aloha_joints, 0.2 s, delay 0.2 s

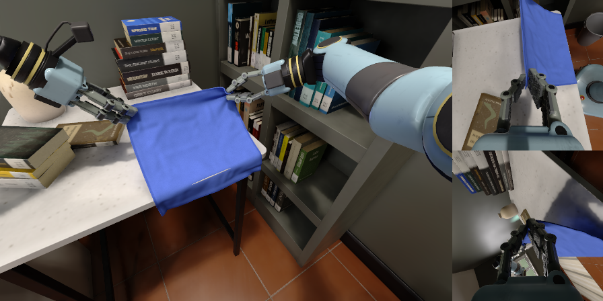R joints 52 -16 34 55 -74 -161, 620 132 870, 5 90 -43, -31 -40 -86, 3. L joints -2 52 116 -110 62 -38, 459 322 875, 48 -45 -75, -79 -60 -14, 2. Torso joints 417. Head 15 42. Camera 155 22 1100, 72 19 -67, 26 -97 0
[-0.042, 0.911, 2.022, -1.922, 1.086, -0.660, 0.02, 0.914, -0.271, 0.599, 0.955, -1.283, -2.814, 0.02, 0.417, 0.262, 0.732]

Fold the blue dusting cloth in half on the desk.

[-0.012, 0.887, 1.966, -1.981, 1.057, -0.731, 0.00, 0.986, -0.295, 0.421, 1.024, -1.095, -2.780, 0.00, 0.417, 0.262, 0.732]
